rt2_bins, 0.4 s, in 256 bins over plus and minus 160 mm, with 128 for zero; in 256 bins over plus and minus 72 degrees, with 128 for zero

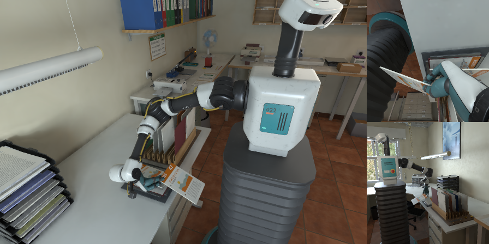R 100 -442 126, -72 66 -19, -1 -29 -96, 0, tips 14 38 124, 21 50 125, 7 51 125, -12 49 121, -28 105 102. Base. Camera 702 -72 864, -80 -32 -51, -36 93 -4

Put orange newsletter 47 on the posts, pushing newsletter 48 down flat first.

0 130 103 137 128 128 127 255 128 128 128 128 128 128 128 128 128 128 128 128 129 128 128 128 128 128
